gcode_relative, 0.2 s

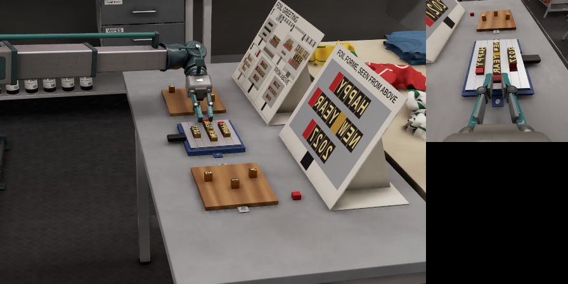R 861 71 40, -1 -87 -49, -100 1 0, 17. Base. Camera 482 -1742 808, 20 89 -42, 98 -21 2

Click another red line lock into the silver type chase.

G91 G1 X0.0 Y-0.1 Z1.4 A0.0 B0.0 C0.0 S7.1
